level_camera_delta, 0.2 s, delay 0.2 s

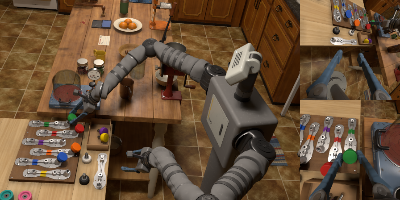R -296 1324 1370, -62 78 -2, -21 -14 97, 46. L 9 1224 1010, -52 70 48, 27 -40 87, 53. Camera 1346, 6 65 76, 100 -9 0

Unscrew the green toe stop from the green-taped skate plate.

R501496500556421501491 L500500500
